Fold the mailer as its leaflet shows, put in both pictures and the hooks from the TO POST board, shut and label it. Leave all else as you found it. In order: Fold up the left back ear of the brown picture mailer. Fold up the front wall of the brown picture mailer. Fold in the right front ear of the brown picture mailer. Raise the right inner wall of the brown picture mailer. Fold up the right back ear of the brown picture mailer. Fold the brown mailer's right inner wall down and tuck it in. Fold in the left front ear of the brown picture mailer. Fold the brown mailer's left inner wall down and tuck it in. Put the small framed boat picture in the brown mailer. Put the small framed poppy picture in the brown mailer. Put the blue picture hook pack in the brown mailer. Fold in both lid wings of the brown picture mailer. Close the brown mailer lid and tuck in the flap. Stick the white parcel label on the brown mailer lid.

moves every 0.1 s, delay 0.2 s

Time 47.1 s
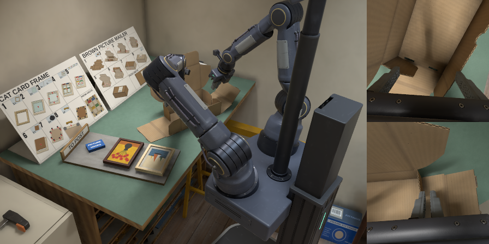C536 R544707613474591533581502559000e598600552 L497715571501600500580499441110e485631498

R543495530499499502500
R541499528499499502500
R537504526499499502500
R524517516498499503500
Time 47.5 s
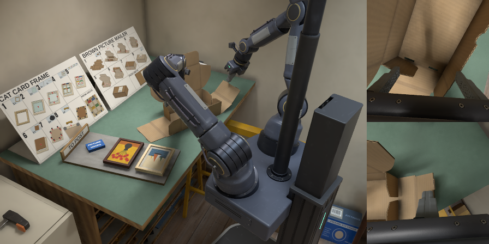C536 R563705626471591530580506560000e613601558 L497715571501600500580499441110e485631498

R509528506498498504500
R501530500498498503500
R500524499499499502500
R499513498500499501500
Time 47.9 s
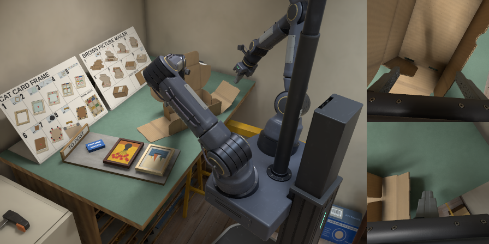C536 R569715630466590527578512562000e612604567 L497715571501600500580499441110e485631498

hold
R500500499
hold
R499500499 L500509499501500500494
R491502495498503502500 L501509499
